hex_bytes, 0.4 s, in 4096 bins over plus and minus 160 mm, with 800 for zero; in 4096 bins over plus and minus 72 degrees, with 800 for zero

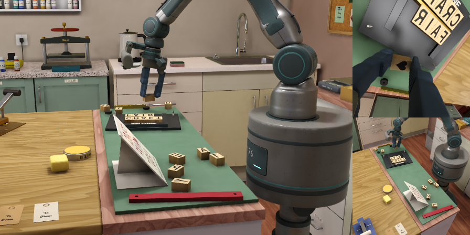R -119 325 1656, -18 98 -6, -92 -19 -35, 38. Base. Camera 429, 0 24 97, 100 0 0

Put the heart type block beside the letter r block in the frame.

B6B7548137FF8E9342A3C800800800
